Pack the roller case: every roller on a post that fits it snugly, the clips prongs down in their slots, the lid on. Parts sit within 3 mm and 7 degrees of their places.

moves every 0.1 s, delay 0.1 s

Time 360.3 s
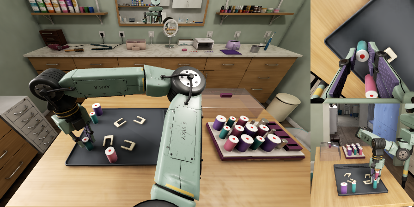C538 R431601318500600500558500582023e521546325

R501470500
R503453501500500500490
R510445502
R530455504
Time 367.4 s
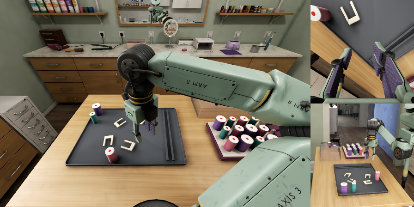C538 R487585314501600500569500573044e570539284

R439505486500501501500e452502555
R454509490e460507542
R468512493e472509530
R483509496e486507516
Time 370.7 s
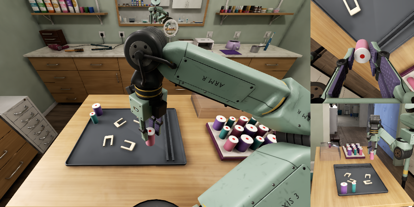C538 R499576309499600500570501571030e577546277

R566500504e512496430
R567500503e505496437
R566500503e500496447
R566500504e497496456
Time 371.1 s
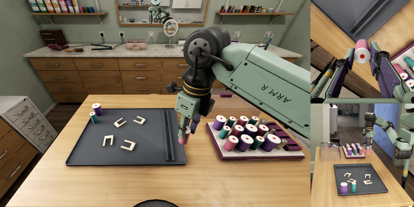C538 R527576311499600500570501571030e583545247

R568500504e497499465
R567500504e499504476
R566501504e496498481
R568501504e497498487
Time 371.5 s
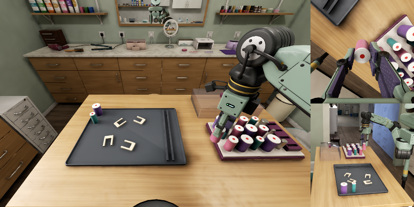C538 R555575313499600500570501571030e583546232

R568500504e501504496
R568501504e500500500
R566501504500499499500e498494503
R568500504e499494509
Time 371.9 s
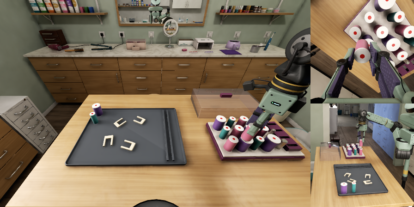C538 R584576314499600500570501572030e582546230

R568500504e503501516
R564502504
R551504503
R538506502
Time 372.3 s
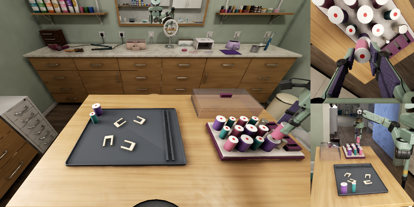C538 R612576316498600500569501572030e583546236

R520505502
hold
hold
hold
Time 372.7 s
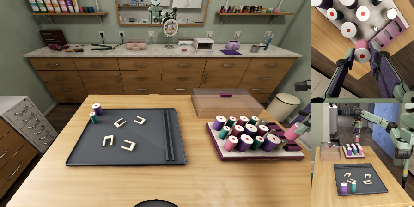C538 R622577316500600500569500572030e584547240

R501510500
R501520500500501500500
R500526500
R500526500
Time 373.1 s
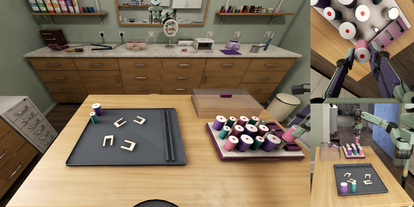C538 R622582316500600500570500572030e585549239

R500528500
R500528500500500500510
R500518500
hold
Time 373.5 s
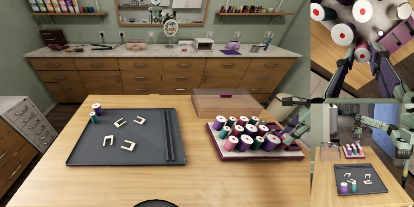C538 R622593316500600500570500571030e586555236

hold
hold
R500500500
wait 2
R500486500
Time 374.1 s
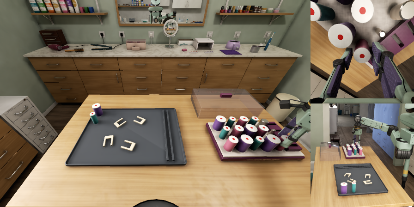C538 R622595316500600500570500571040e587555236

R496473501500500500497
R477469505
R456477509
R442487511500500500500
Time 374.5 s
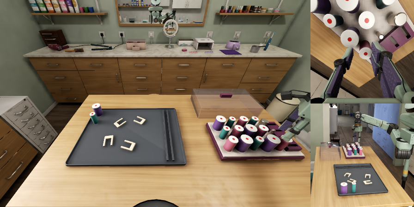C538 R615585318500600500570500571037e585551237

R436496512
R436500513500501501500
R434501514
R435501513
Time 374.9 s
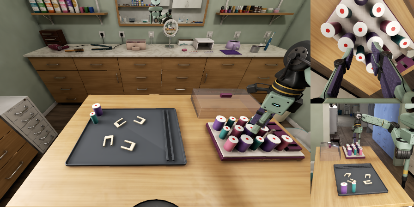C538 R589583323501600500571499571037e584547236

R434501513500501501500
R434501513
R433501513500501501500e500499527
R435501513500501501500e500501531
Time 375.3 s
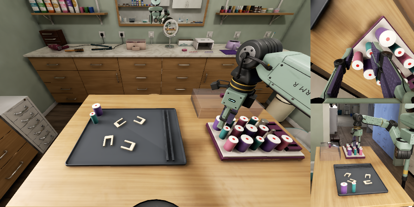C538 R561583328501600500571499570037e582543242

R435502513500501501500e498502539
R434501513500502501500e496502544
R434501513
R434501513500501501500
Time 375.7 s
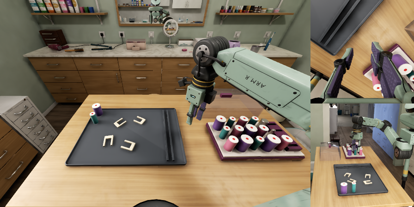C538 R533584334501600500573500568037e581543258

R436501513500502501500e483497549
R436501513e479500552
R436502513500501501500e475501553
R434501513e469501555
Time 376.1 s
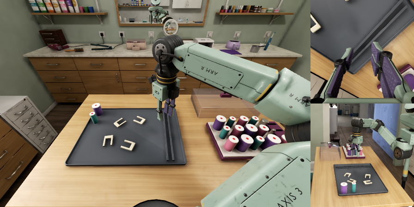C538 R505584339500600499574500567037e573540278

R435501513501501500500e465500551
R436501513501502501500e460505551
R436501513e456503546
R435501514e450497540
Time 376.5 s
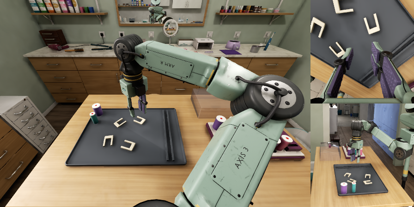C538 R477584344500600500576500565037e558541301

R434501513501501500500e446496536
R436501513e445508536
R435501514e442510532
R436503514
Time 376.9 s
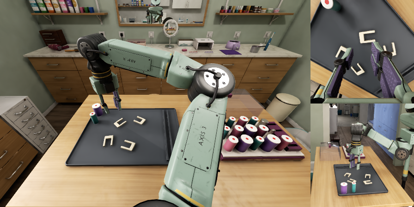C538 R449585350501600500576500565037e535541318

R438505512
R450509510
R468512508501501501500
R484509505
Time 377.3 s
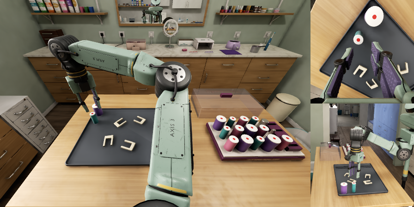C538 R426587354501600500576499564037e511543326

hold
hold
hold
R501512501
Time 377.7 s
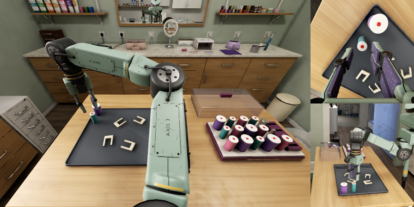C538 R423589355500600500577500564037e507544327

R500524501500499500500
R500526501
R500521500
R501513500
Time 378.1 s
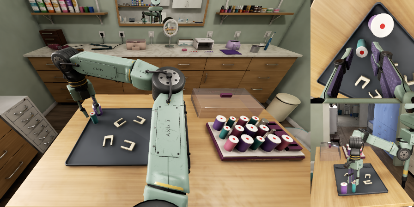C538 R423598355500600500576500565037e508547328

R501507500500500500479
R500503500
R500502500
hold
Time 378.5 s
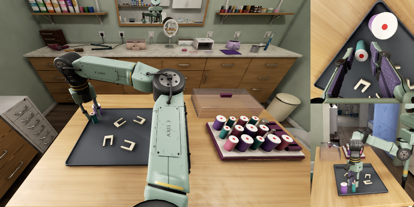C538 R423601355500600500576500564029e509549329

R500500500
hold
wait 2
R500500500500500500490
hold
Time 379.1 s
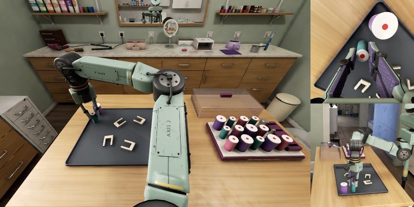C538 R423601355500600500576500564023e509549329

hold
R500487500
R500471500
R502453500
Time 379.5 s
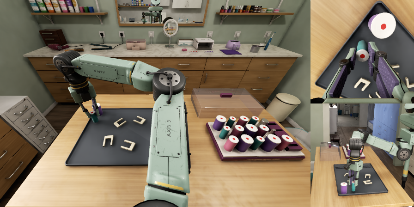C538 R423597355500600500576500564023e509548328

R508446499
R527455496
R547472494
R560487493
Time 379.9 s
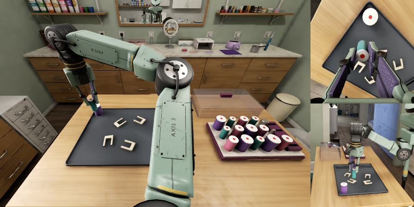C538 R431577354500600501576499565023e511539324

R563496492499500500500
R565500491
R566501491e555510478
R565501491
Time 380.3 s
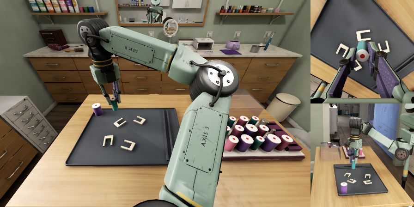C538 R458575351499600501576500564023e535538317

R565502491
R564501491
R566501492
R565501492e539504459
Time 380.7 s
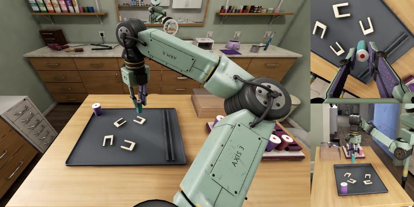C538 R486575347499600501576500565023e557543304

R564501492e535500455
R565500491e531500453
R565501491e526498452
R563501491e521502457
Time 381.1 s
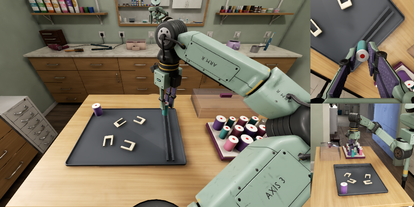C538 R510576344499600500576500564023e572545286

R563500491e517501457
R564500492e513499459
R565500492e511501463
R564500491e507498465
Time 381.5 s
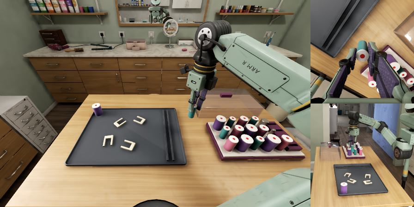C538 R541576340499600500576501564023e580545267

R564500491e504496468
R563500492
R563500492
R564501492e500497483
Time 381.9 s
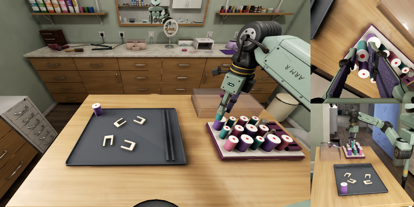C538 R568576336499600500576501565023e583546254

R565500492e498492486
R564499492e499497493
R562500492
R563501493
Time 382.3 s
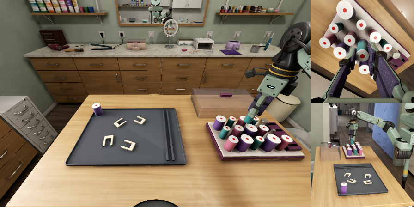C538 R596575332499600500576501564023e583545249

R560501493
R548504495
R533506497
R518505499
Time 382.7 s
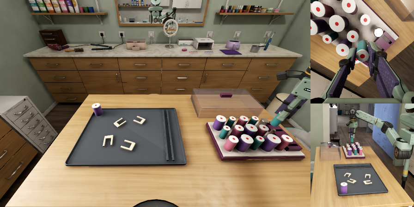C538 R619576329499600500576501564023e584547252

hold
hold
hold
R500510501
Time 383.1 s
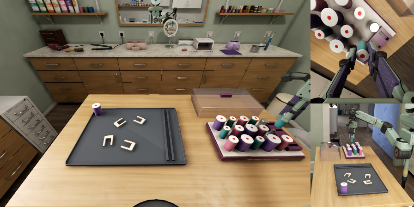C538 R622577329500600500576500564023e584548253

R499520501500501500500
R499526500
R500526500
R500528500
